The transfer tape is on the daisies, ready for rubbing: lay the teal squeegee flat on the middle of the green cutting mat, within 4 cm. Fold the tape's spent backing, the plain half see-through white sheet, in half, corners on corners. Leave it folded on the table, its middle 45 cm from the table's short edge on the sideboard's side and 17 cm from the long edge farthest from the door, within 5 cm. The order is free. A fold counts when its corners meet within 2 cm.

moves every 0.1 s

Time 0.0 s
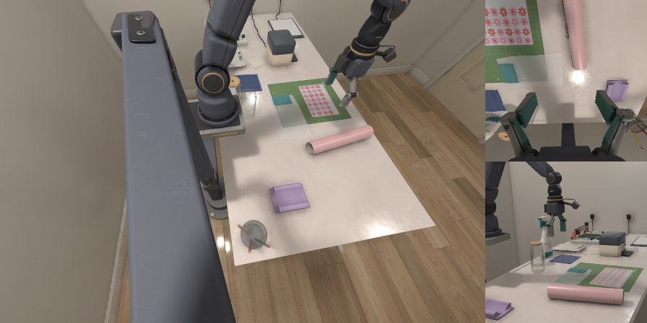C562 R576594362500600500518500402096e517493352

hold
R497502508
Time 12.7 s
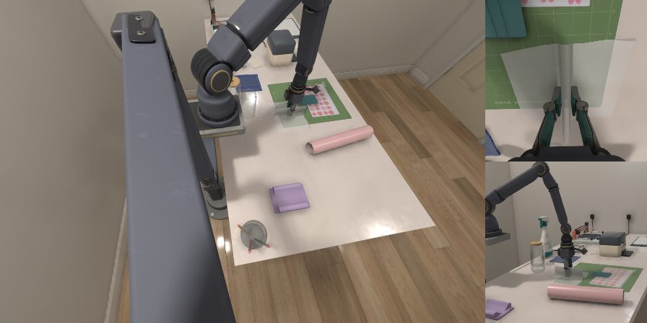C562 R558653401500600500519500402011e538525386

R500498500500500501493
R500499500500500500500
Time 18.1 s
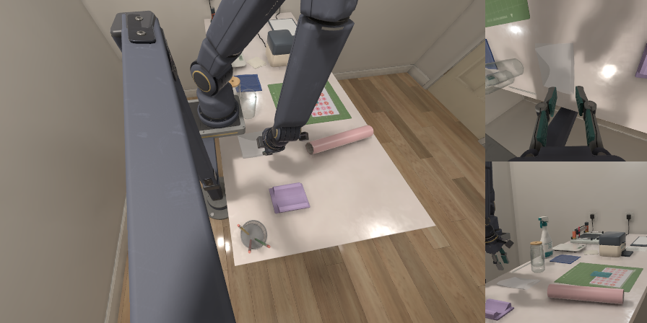C562 R520625330493592539517540410034e521500320

R501489496
R501496499499500500500
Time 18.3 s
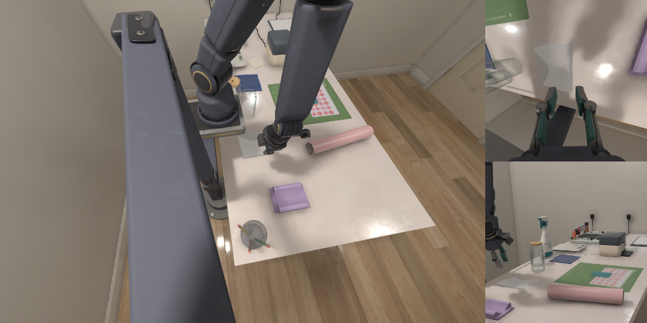C562 R521623330493593537518538409034e519497323

hold
hold
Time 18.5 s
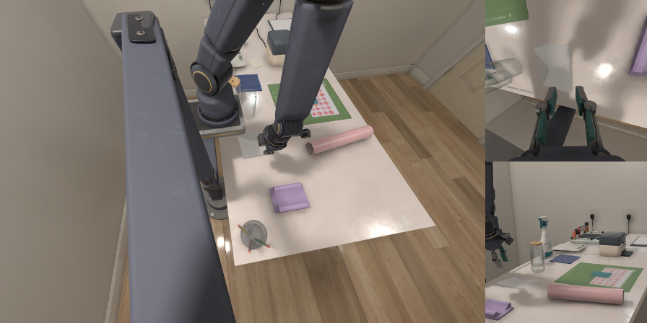C562 R521623330493593537518537409034e519497324

hold
hold
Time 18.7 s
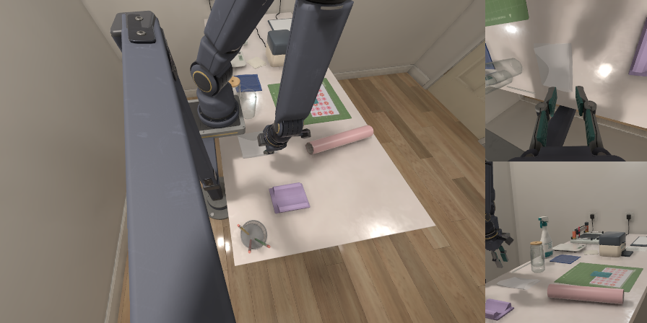C562 R521623330493593537518537409034e519497324

hold
hold
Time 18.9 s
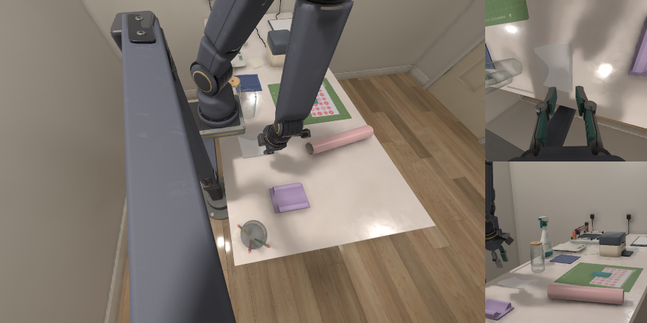C562 R521623330493593537518537409034e519497324

hold
hold
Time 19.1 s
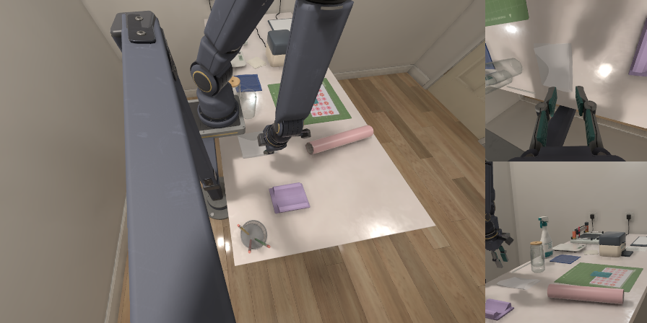C562 R521623330493593537518537409034e519497324

done
